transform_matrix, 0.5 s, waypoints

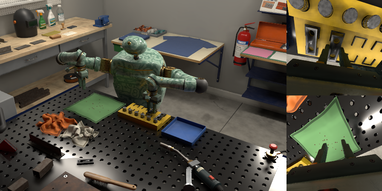R 406 -287 151, 0 0 -100, -58 -81 0, 42. L 384 190 48, 1 0 -100, -26 -96 0, 29. Base. Camera 1964 664 1026, -84 -28 -47, -32 95 1
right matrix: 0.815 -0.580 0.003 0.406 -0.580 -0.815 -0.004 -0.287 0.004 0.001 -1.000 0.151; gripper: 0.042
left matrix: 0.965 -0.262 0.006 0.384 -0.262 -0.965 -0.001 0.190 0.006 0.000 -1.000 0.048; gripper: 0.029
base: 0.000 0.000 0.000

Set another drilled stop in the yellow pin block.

right matrix: 0.815 -0.580 0.003 0.406 -0.580 -0.815 -0.003 -0.287 0.004 0.001 -1.000 0.151
left matrix: 0.965 -0.262 -0.004 0.385 -0.262 -0.965 0.000 0.189 -0.004 0.001 -1.000 0.044; gripper: 0.015
